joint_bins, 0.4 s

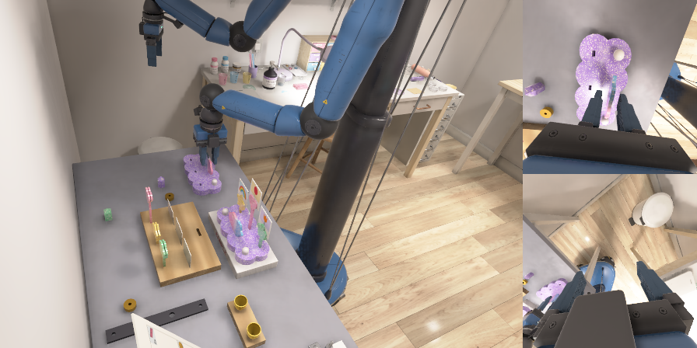R joints 19 24 90 0 -114 -11, 539 -375 248, 0 0 -100, -14 -99 0, 94. L joints -38 2 87 0 -88 139, 365 -10 62, 0 0 -100, -98 -19 0, 28. Torso joints 831. Base. Camera 463 910 742, -23 -76 -61, -97 18 14

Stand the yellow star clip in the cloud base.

128 128 128 128 128 128 255 137 125 158 128 101 119 77 128 128 128 128
